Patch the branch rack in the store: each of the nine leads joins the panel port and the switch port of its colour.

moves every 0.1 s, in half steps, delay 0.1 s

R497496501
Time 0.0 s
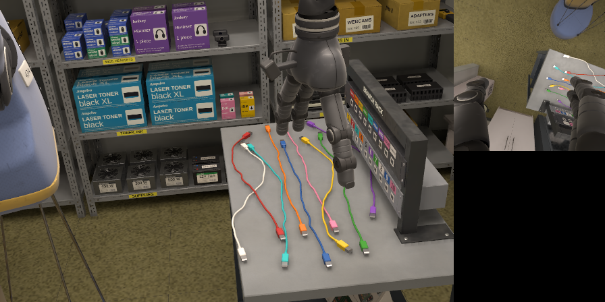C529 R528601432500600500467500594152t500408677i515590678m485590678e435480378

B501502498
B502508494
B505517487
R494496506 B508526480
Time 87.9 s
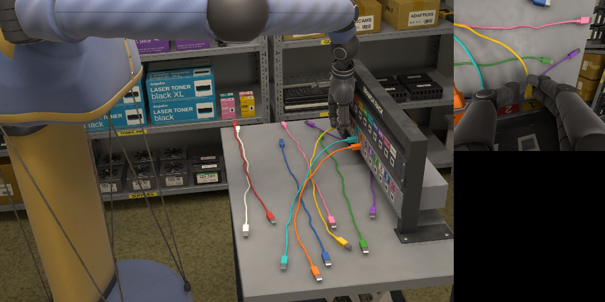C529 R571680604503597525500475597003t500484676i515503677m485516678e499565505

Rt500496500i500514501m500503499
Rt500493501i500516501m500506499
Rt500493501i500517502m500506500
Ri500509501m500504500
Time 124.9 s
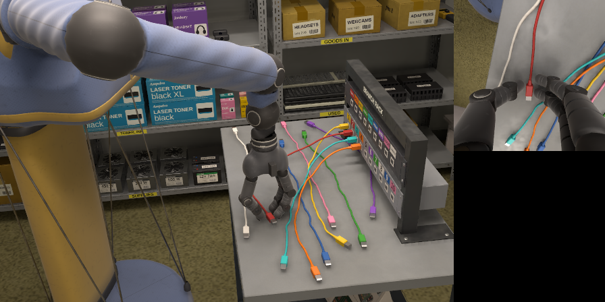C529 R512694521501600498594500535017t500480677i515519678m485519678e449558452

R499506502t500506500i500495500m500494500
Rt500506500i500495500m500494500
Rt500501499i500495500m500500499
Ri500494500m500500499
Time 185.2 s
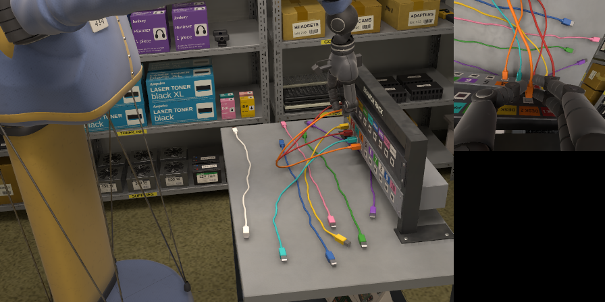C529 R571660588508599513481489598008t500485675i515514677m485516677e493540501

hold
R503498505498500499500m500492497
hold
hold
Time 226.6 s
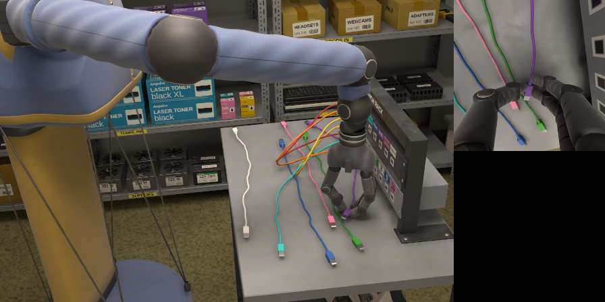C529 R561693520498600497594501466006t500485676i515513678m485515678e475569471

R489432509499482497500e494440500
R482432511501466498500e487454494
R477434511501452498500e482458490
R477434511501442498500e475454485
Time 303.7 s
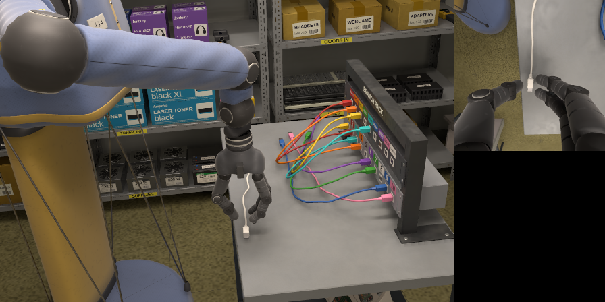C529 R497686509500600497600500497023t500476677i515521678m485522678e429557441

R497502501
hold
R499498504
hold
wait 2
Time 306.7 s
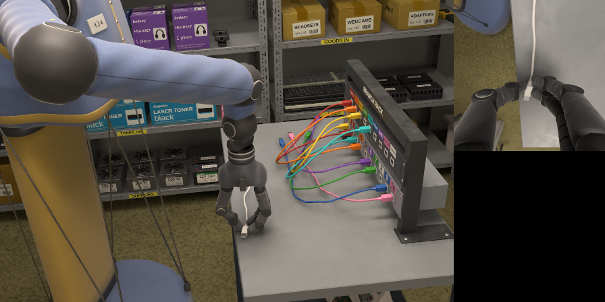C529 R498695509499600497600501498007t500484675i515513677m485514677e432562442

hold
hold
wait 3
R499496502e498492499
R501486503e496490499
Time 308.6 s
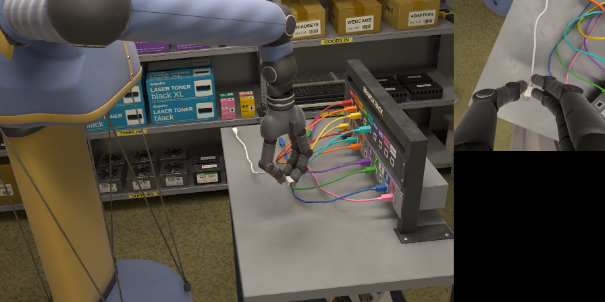C529 R526667520504600500582497557006t500485675i515512677m485514678e445545452

R583490530503450497500e551496536
R583494528503448497500e552498539
R583498528503448497500e554500541
R583504528503448497500e555502544
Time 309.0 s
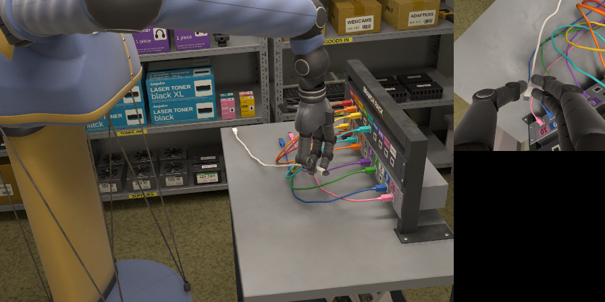C529 R544666526505600504556494583006t500485675i515512677m485514678e457542460

R582510526503448497500e556506546
R581518523503448497500e557512549
R571530515503448497500e554516548
R556538508503450497500
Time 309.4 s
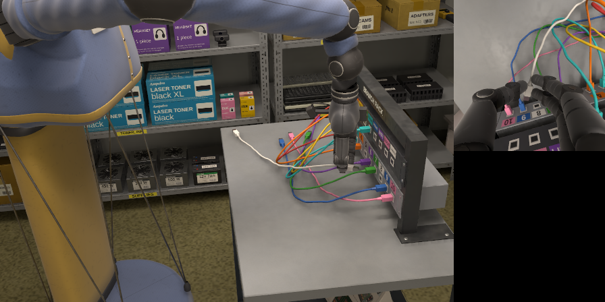C529 R561669530503600509522491597006t500485675i515512677m485514678e469543470

R539538505503454499500
R527534503503460499500
R516526503501472498500
R508518503501484498500
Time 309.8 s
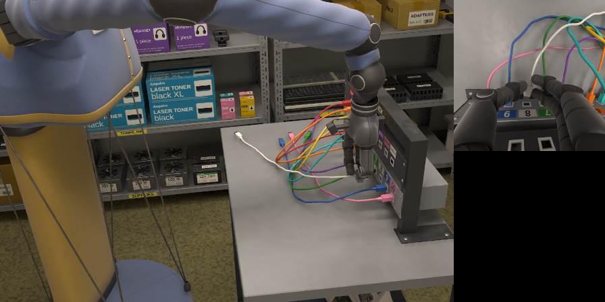C529 R570678531500599512490489599006t500485675i515512677m485515678e477546478

R503508505501492498500
R501502503
hold
hold
hold
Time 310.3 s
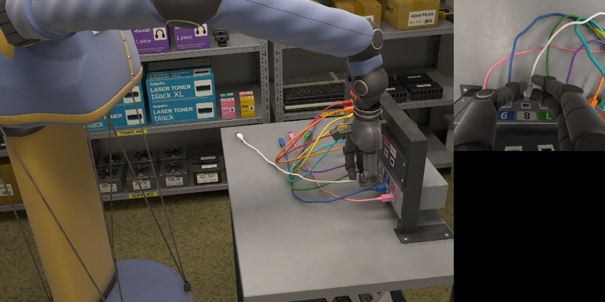C529 R571680531500599512485488598006t500485675i515512677m485515678e479547479

R504498501505496497500
R507498498511490498500
R508498496516488497500
R508498496514488496500
R509498499
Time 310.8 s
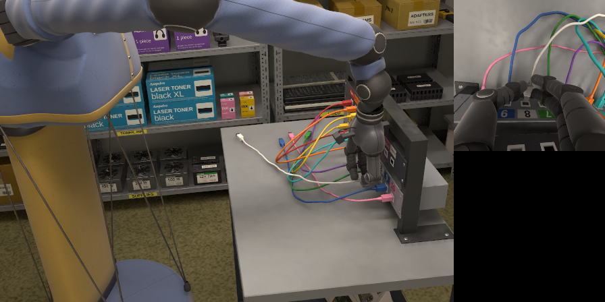C529 R572680530501598518479482596006t500485675i515512677m485515678e477549477

R508496503504498499500
R508496507
R507498504498500499500
R505498504
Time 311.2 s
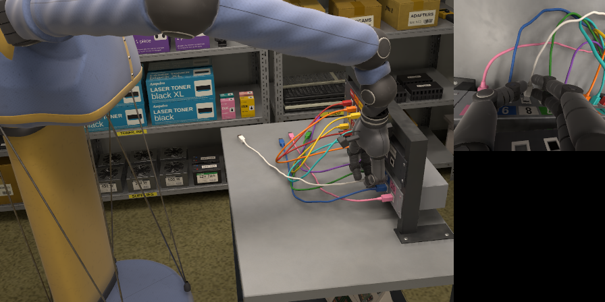C529 R574680530501597523476478595006t500485675i515512677m485515678e477551476

R504496501496500499500
R504496501494500498500
R505496504
hold
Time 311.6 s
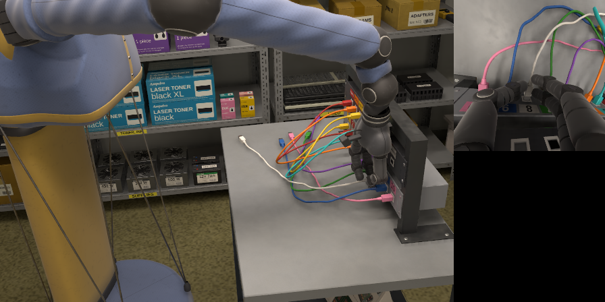C529 R575680530501598520476481595006t500486675i515512677m485515678e478550478

hold
hold
R504496501t500512495i500492496m500487495
R508496503i500491496
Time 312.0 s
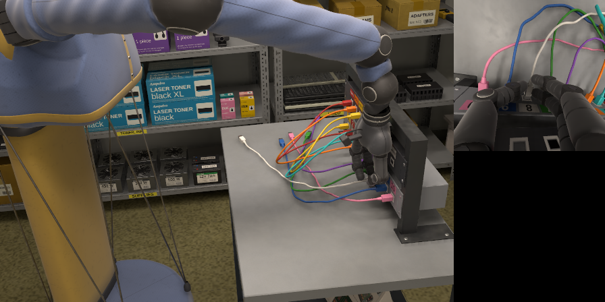C529 R576680530501598519476481595005t500486675i515512677m485515678e479550479

R511496504499500497500t500512495e511500512
R513496504498500493500
R515496505499500491500
R518498504501502490500
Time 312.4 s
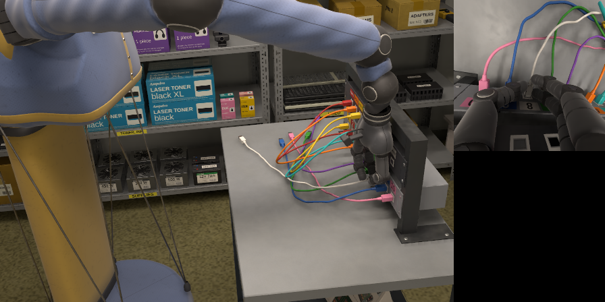C529 R577680530503598519475483595005t500486675i515512677m485515678e479549479

R521498505501502490500
R521496505499500489500
R524496504
hold
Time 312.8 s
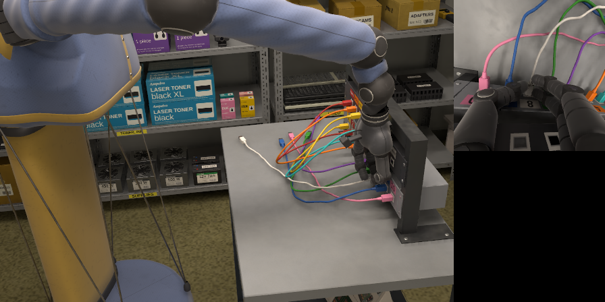C529 R578680530508598519475484595005t500487675i515514677m485516678e478550477

hold
R518498504
R509498503
R499498504
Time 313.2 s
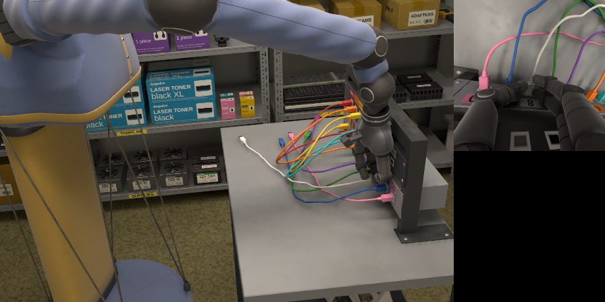C529 R578680530508598519474484595006t500487675i515514677m485516678e478550478

R495498503
R491498503
R491498503
hold
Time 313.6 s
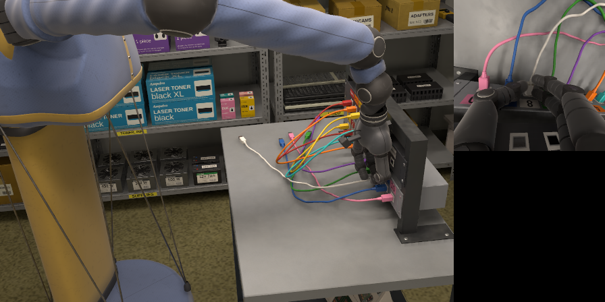C529 R578680531509598519475484595005t500486675i515513677m485515678e476550476

hold
R497496503
hold
hold
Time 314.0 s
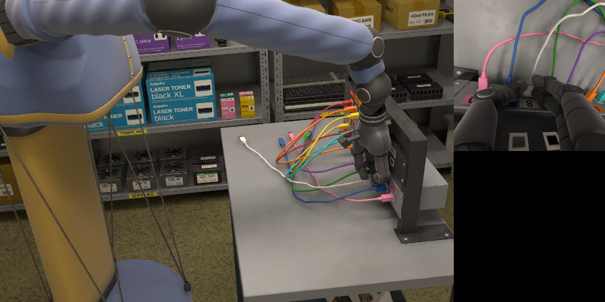C529 R578680531510598519475484595006t500486675i515513677m485515678e476550475

R496496501
Rt500511495i500491497m500488495
Rt500505498i500497499m500494497
Rt500496500i500505501m500503499
Rt500492501i500509501m500507499
Rt500491501i500509501m500507500
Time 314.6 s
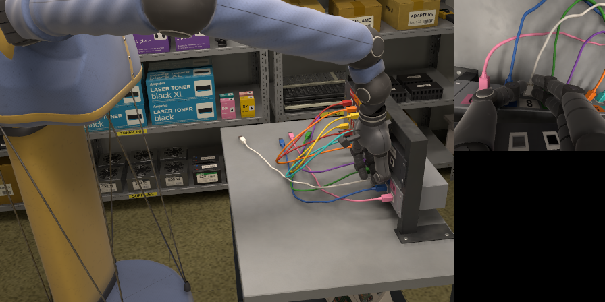C529 R577680531510598519475484595009t500484675i515515677m485516678e476550475

Rt500491502i500506501
Rt500492502i500502501m500502501
Rt500492502
Rt500491502i500499500
Rm500499500
R499496497t500490503
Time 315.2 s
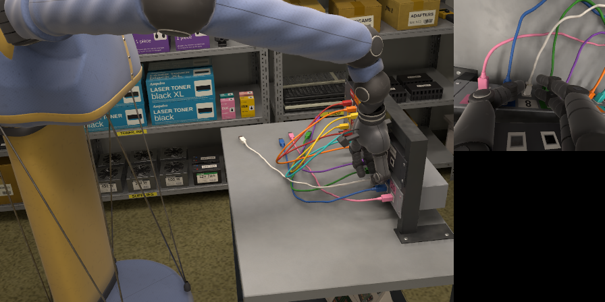C529 R577680531510598519474484595020t500480675i515522678m485522678e476550475

R495490496t500489503
R489478496
R480460496
R467448504t500492502
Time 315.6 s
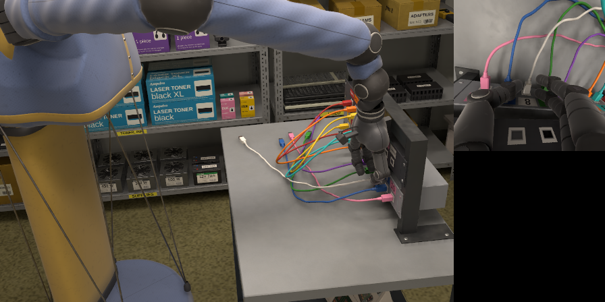C529 R576677531510598519474484595025t500474677i515522678m485522678e475549474

R448446523499494502500t500499501
R432450545497486501500t500506499e479468489
R428460564497476501500e489466501
R430468578497470501500t500505499e500466513
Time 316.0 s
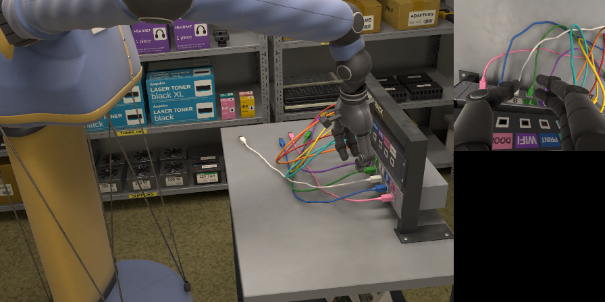C529 R567668534509598518471485594028t500471678i515522678m485522678e469542470

R432474583497466503500t500503499
R434474583495464503500
R434474583495464503500
R434474583496464501500e516470529
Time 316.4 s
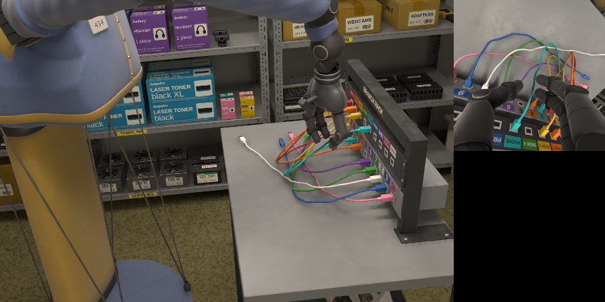C529 R551662552504599517447488584022t500477677i515522678m485521678e469535473

R433476585496464501500e520472534
R433476585496464501500e521472537
R433476585497464501500e521472539
R435478586497464501500
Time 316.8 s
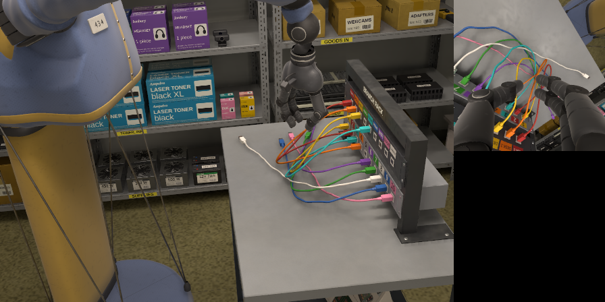C529 R538657569500599514427491568022t500477677i515522678m485521678e472528480

R435482586496464501500
R435486586496464499500
R433492585496464499500e529480552
R433498587496464499500e533482560
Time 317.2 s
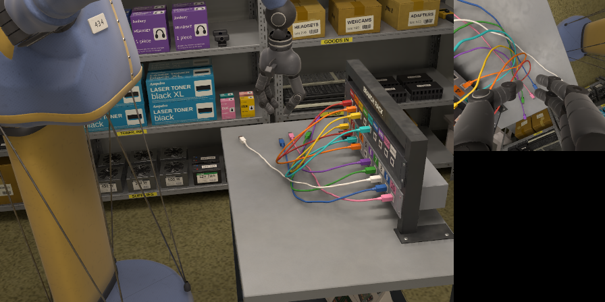C529 R526654585498599511414493550022t500477677i515522678m485521678e478522490

R433508587496464499500e538490563
R436520584498464499500e542502565
R440536579498464499500
R444552572499464497500
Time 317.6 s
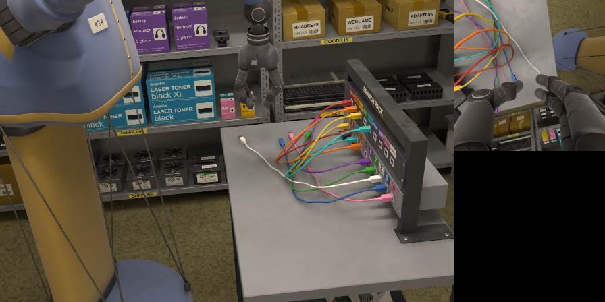C529 R511657604497600507403495523022t500477677i515522678m485521678e486518504

R452570560497464497500
R461578548497464497500e547546560
R473582535499466497500e541552554
R484576522499466496500e532550538
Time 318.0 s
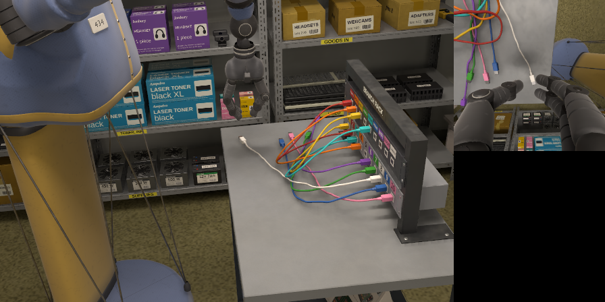C529 R502672616497600504400497496022t500477677i515522678m485521678e497526520

R490564511499468496500e524544523
R492548506499474496500e516532514
R497532503499484497500
R499520504501490498500
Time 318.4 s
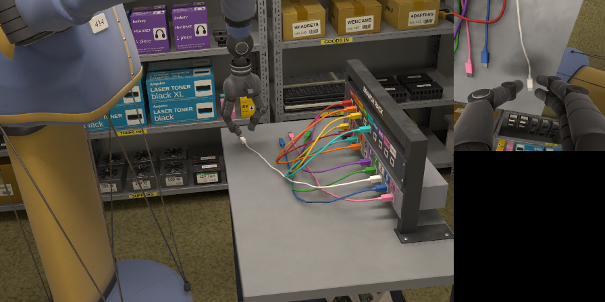C529 R501685618499600504403500476022t500477677i515522678m485521678e502534527

R499510504500496500500
R499504502
R499500502
hold
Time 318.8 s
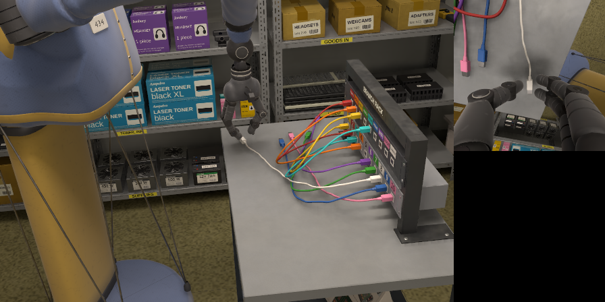C529 R501687618499600503404500473022t500477677i515522678m485521678e504536528

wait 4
R499500502
hold
hold
hold
R499504504500498500500
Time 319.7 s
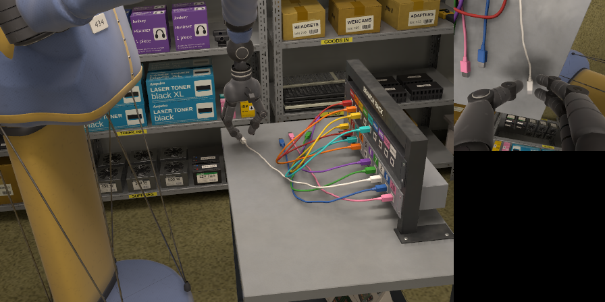C529 R501687618499600503404500473022t500477677i515522678m485521678e504537528

R499512504500496500500
R497522503500494500500
R497528503500492500500
R497528503
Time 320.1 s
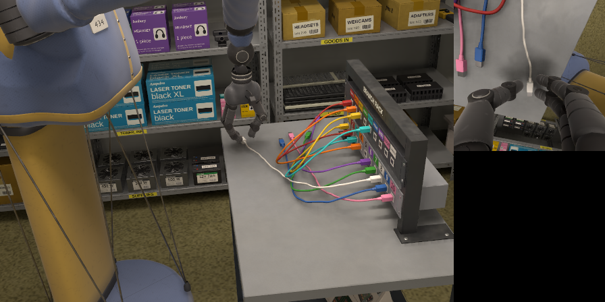C529 R501690618499600504404500471022t500477677i515522678m485521678e504539528

R497520503500496500500
R499510502
hold
hold
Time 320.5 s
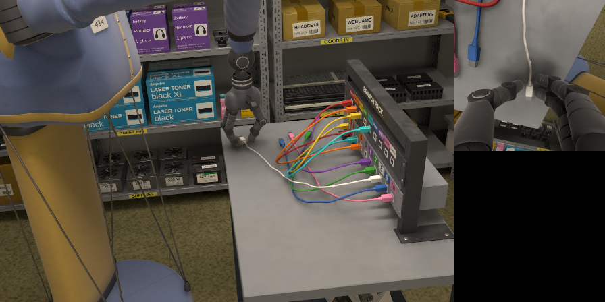C529 R501694618498600504405500468022t500477677i515522678m485521678e506542529

R499504502t500504500i500496500m500495500
R499506502t500505500i500495500m500494500
Rm500494500
Rt500505500i500495500m500494500
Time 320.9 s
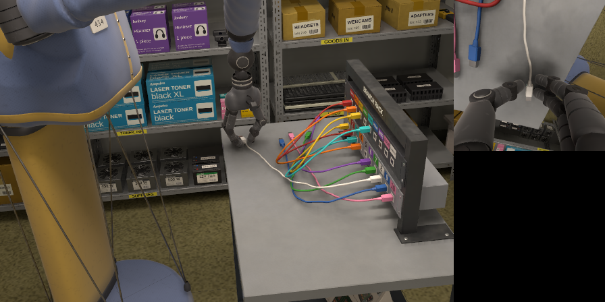C529 R501694618499600503405500468016t500479677i515519678m485517678e506542529

R497506501500500500500t500505500i500496500
Rt500505500i500496501
Rt500503499i500499500m500497499
Rt500507497i500497498m500493497
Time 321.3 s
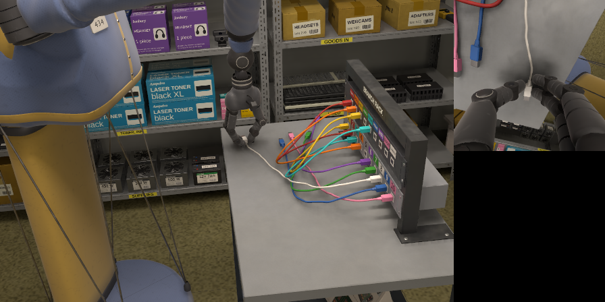C529 R501694618500600504405501468011t500481677i515515678m485514679e506542529

Rt500512495i500494497m500490496
Rt500513495i500492497m500489496
Rm500489496
hold
